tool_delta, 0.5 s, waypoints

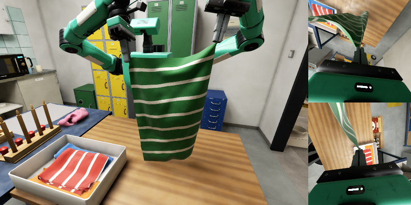R -95 50 534, 16 94 -30, -29 -24 -92, 1. L 190 -14 474, -19 96 -18, 98 17 -14, 2. Base. Camera 516, 0 38 93, 100 0 0

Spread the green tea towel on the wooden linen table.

R501521479495482497499 L473515526500492532499 B500500500
